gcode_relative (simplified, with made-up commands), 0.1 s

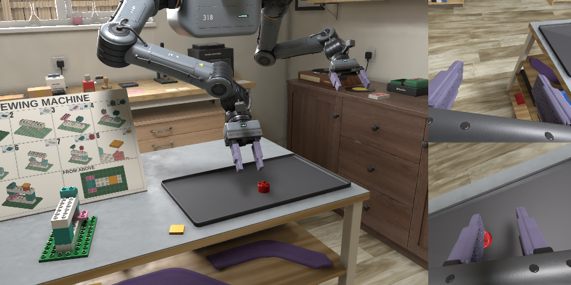R 532 -162 84, 68 -15 -72, -21 -98 0, 44. L 295 395 202, 82 -26 -51, -34 -94 -5, 94. Base. Camera 1356 -631 471, -86 39 -32, 42 91 -3

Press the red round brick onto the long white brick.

T1 G91 G1 X0.8 Y10.6 Z-6.3
